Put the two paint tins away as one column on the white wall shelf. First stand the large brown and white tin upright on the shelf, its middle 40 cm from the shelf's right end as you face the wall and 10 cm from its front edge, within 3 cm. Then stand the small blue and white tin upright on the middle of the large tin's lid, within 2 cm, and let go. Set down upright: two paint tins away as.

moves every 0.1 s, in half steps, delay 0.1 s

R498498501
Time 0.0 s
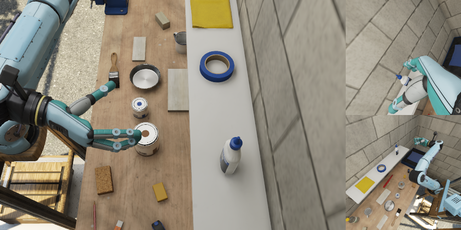C561 R475635329585519549547515413096t515488623i521606624m504606625r487607622l472604602e423644421

Rt500499499i500502499
Rt500492497i500509496m500505498r500503499
Rt499485492i500515491m500514492r500509495l499505497
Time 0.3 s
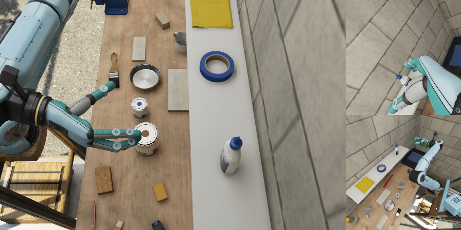C561 R475635329585519549547515413096t515488623i521606624m504607625r487607622l472604602e423644421

Rt501480487i500521485m500516489r500515490l499511492
Rt501484487i500515488m500515488r500517488l498517485
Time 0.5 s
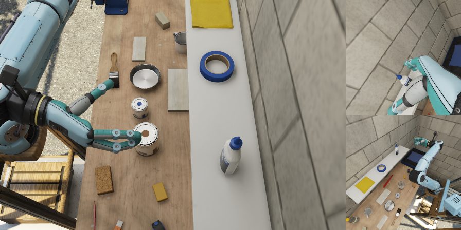C561 R475635329585519549547515413096t515477618i521616619m504616620r487613619l471607600e423644421

Rt499491492i500510491r500511491l499513488
Rt499495496m500508494r500507494
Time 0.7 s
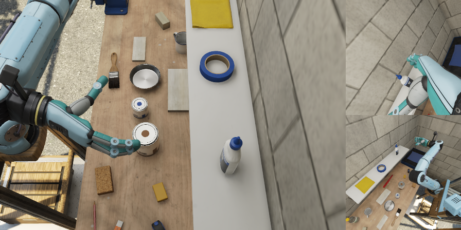C561 R475635329585519549547515413096t516467610i521627610m504625613r487624610l470618591e423644421

Rt500498498r500505495l499504495
Ri500501499l499503496
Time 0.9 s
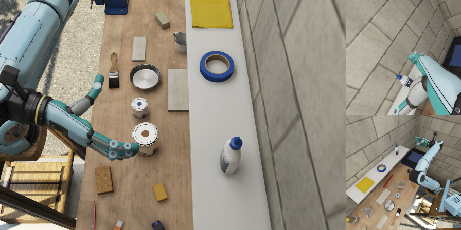C561 R475635329585519549547515413096t515464608i521629608m504629610r487628607l470622587e423644421

R498500499
R502508493502502501500t500500499
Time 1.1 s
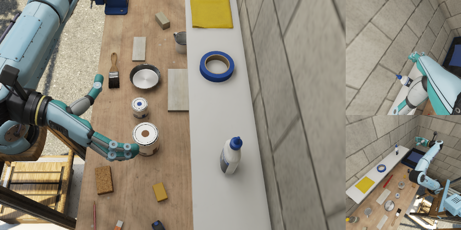C561 R475635329585519549547515413096t515463607i521630607m504631608r487630605l470623586e423644421

R507522481507506504500e502496493
R516540468512510507500e503494489
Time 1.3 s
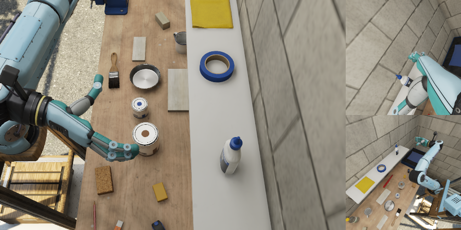C561 R475636329585519549546515413096t515463606i521630607m504631608r487630604l470623586e423644421

R524560453518514511500e504490484
R531582443521518517500e505490480
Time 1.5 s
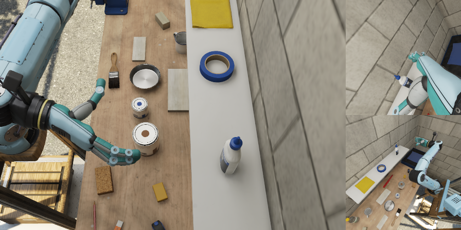C561 R477639326586519547544519412096t515463606i521630607m504631608r487630604l470623586e423643419

R535606436525524522500e505488476
R536628431528528525500e506488471
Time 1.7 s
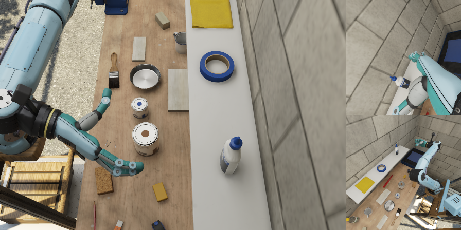C561 R480646321587520544538527412096t515463606i521630607m504631608r487630604l470623586e423642417

R536648431529530529500e508486469
R535666436528532533500e508484464
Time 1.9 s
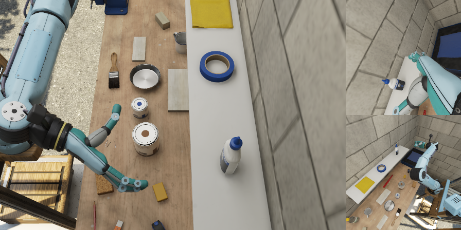C561 R483656315589523539530536412096t515463606i521630607m504631608r487630604l470623586e424641415

R531680443528534538500e508484462
R526692453526534540500e508484462
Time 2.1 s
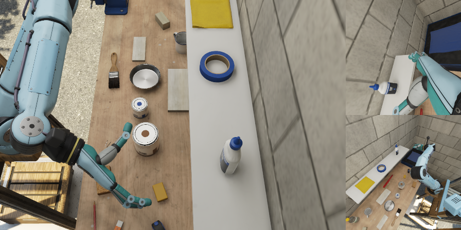C561 R486670310590528534519545413096t515463606i521630607m504631608r487630604l470623586e424639411

R518698468523534543500e505484461
R510700485517532545500e503482460
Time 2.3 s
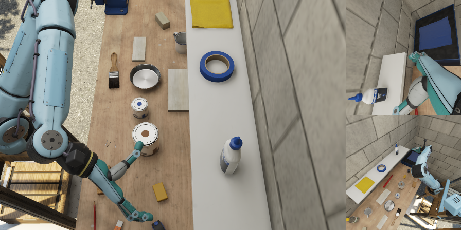C561 R488685306589535528506553416096t515463606i521630607m504631608r487630604l470623586e425638408

R504694501511528545500e500482463
R499684517506524544500e498482463
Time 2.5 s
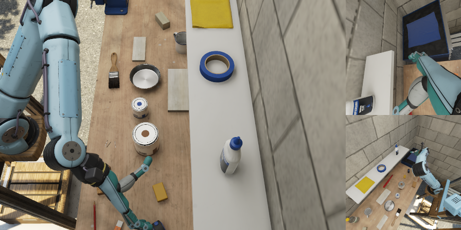C561 R489702304587544523492558419096t515463606i521630607m504631608r487630604l470623586e425636404

R496668530502520541500e496482464
R495650541496516537500e494482464
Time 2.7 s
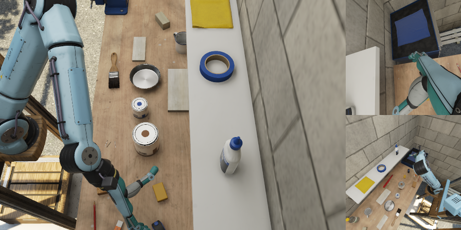C561 R489717305582554519480558421096t515463606i521630607m504631608r487630604l470623586e424634401

R496630551491510534500e491482467
R496610559487504529500e489482470
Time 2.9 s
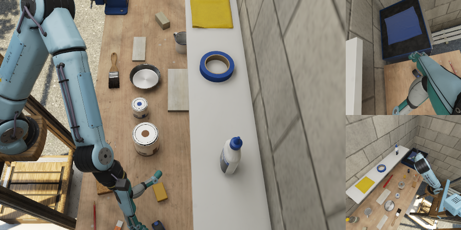C561 R488729308577562515471554421096t515463606i521630607m504631608r487630604l470623586e424633398

R502588564483500521500e488482472
R505568567482496516500e489484476
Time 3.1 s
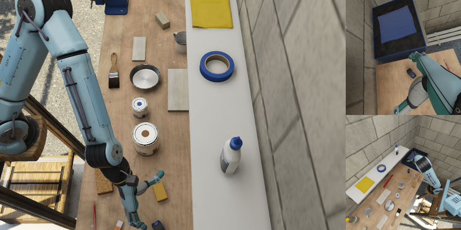C561 R488739313572568512466549420096t515463606i521630607m504631608r487630604l470623586e423631396

R507552569482494509500e488486479
R511536568483492505500e486486481
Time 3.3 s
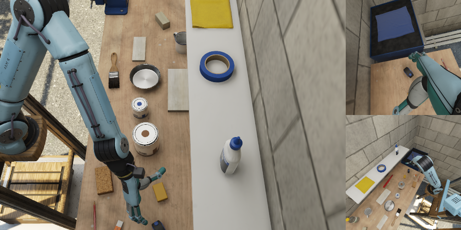C561 R489744318569572509465544417096t515463606i521630607m504631608r487630604l470623586e422630394

R512526563484490503500e487488483
R513514559485490500500e487488485
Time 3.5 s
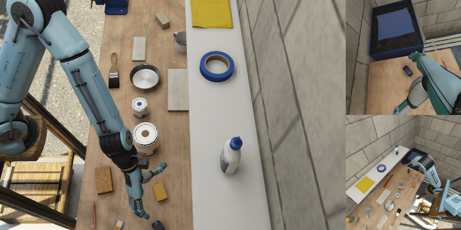C561 R490747323568573507467539414096t515463606i521630607m504631608r487630604l470623586e420629392

R513506552486490496500e490490486
R514500548488492495500e488490489
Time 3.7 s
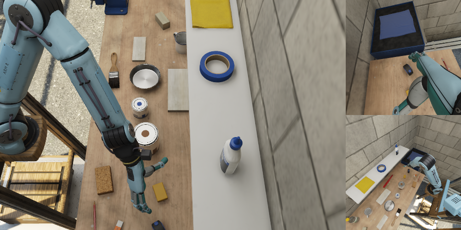C561 R491749328568573506469535412096t515463606i521630607m504631608r487630604l470623586e419628391

R511498537490494495500e491492490
R508496527
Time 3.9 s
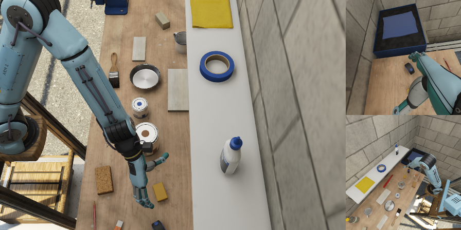C561 R492749331569573505472533410096t515463606i521630607m504631608r487630604l470623586e419627390

R503496516497496497500
hold
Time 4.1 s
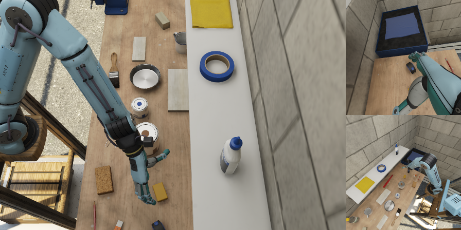C561 R493749333569572504473531409096t515463606i521630607m504631608r487630604l470623586e418627391

R499498502
R498498501500500500500
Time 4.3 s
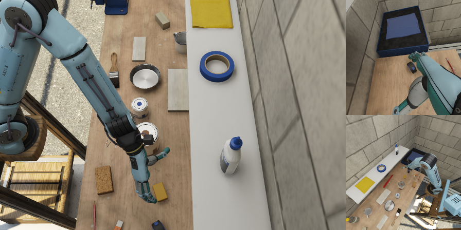C561 R493748334570572505474531409096t515463606i521630607m504631608r487630604l470623586e418627389

hold
hold
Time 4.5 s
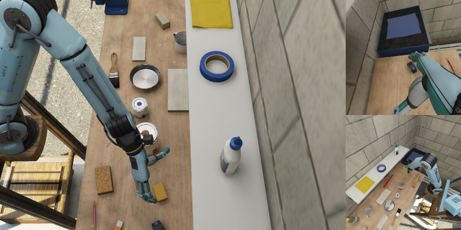C561 R493748334570572505474531409096t515463606i521630607m504631608r487630604l470623586e418627390

R494506516497502497500t500501501i500499501m500498501r500499501l501498503
R492516536492506494500t500505505i500495504m500494504r500496504l502495505
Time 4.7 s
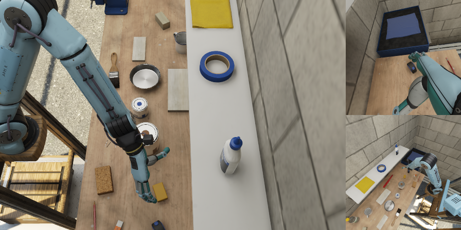C561 R493748334570572504474531409096t515464606i521630607m504631608r487630604l470623586e418627390

R482530566484510488500m500494505r500496504
R477542592477516484500t500504504i500495504m500495504r500496504
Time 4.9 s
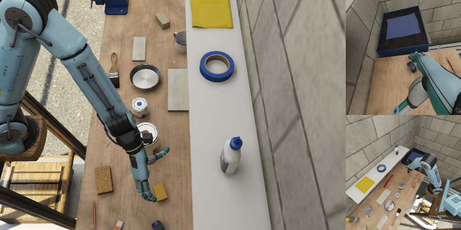C561 R493750337571571502473530408096t515466609i521627609m504627611r487628607l471619590e419628393

R468550611472518481500t500503503i500496504m500496504r500495504
R460554622469520480500t500503502i500496503r500496504
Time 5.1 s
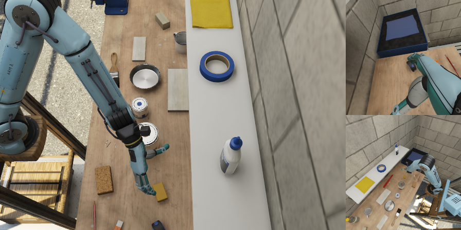C561 R491753344574567494470525408096t515469611i521624612m504624614r487626609l472618591e421632401

R453554624469518480500t500503502
R448554623470516482500t500501500m500499500e497592649
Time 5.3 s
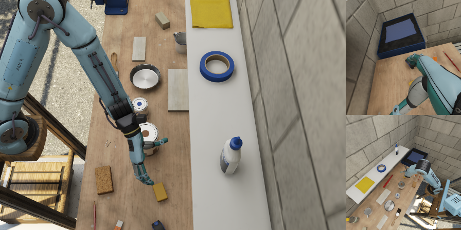C561 R488757353577562485466519408096t515470613i521621614m504622616r487623612l472618591e423638412

R441552621472512483500t500506503i500496502m500497501r500499500
R436550618475508484500t500501500i500500501m500499500
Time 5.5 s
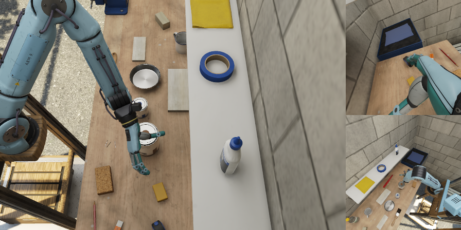C561 R484762363579557476463513408096t515471613i521621614m504621616r487622612l472618591e422645424

R429548614478504488500t500501501i500500501m500499500
R423544610480498489500t500506504i500497501m500497501
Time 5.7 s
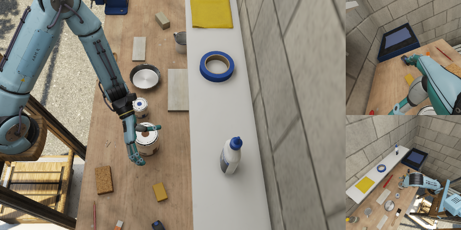C561 R479765372581551471461508408096t515474614i521620615m504620616r487622612l472618591e419652433

R415538604485492492500t500513507i500492503m500495502
R410534599488488493500t500495497i500502499m500502500l500501500
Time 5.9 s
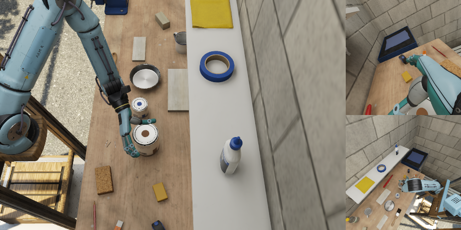C561 R474769381582548468462504408096t515477617i521617616m504619617r487622612l472618591e416657440

R405528590493484496500t500493496i500504498m500503499
R408522579495482497500i500505497m500504498e423526558
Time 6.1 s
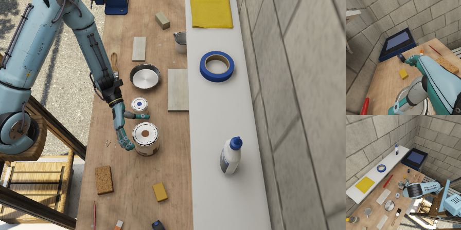C561 R467771389584545470465502406096t515477617i521618616m504619617r487622612l471618591e410660446

R421514558498484499500i500502499
R439508541498486499500m500501500
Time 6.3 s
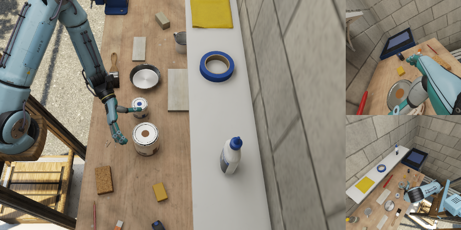C561 R459773396586544473470501405096t515473614i521620614m504621616r487622612l471619591e404661450

R463504523
hold
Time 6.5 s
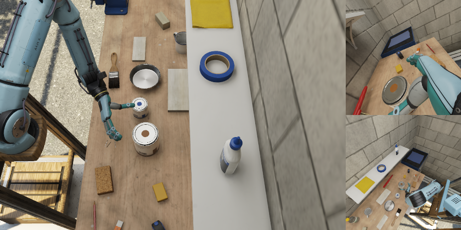C561 R455774399587544476474500404096t515473614i521621614m504622616r487622612l471619591e401662452

R492500502
hold
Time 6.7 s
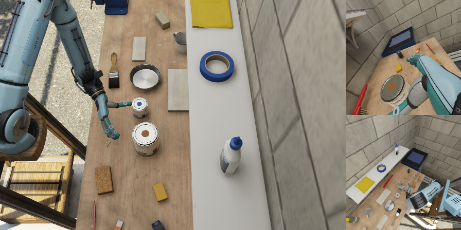C561 R453774400587543477475500403096t515473614i521621614m504622616r487622612l471619591e400662452

hold
hold
